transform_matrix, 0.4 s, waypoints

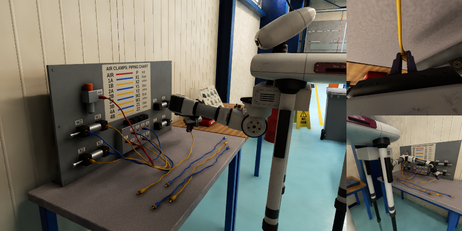R 727 -381 941, 39 -30 -87, 62 79 1, 13. Base. Camera 63 1070 1443, 46 -85 -24, -88 -48 1
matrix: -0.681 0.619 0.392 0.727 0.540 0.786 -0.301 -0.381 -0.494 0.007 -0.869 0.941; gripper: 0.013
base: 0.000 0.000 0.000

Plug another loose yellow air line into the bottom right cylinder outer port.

matrix: -0.842 0.220 0.493 0.800 0.197 0.975 -0.099 -0.418 -0.503 0.014 -0.864 0.968; gripper: 0.000
base: 0.000 0.001 0.000
